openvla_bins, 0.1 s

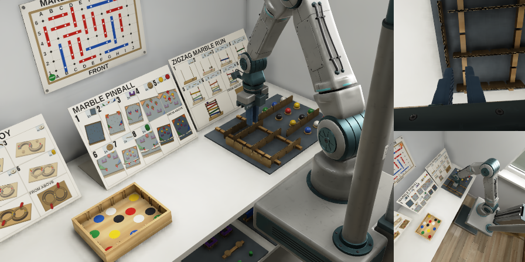R 192 -38 1519, 5 83 56, 74 -41 54, 16. Base. Camera 1741, -6 -82 -57

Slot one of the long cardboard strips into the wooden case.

122 139 134 128 128 128 36 128 128 128
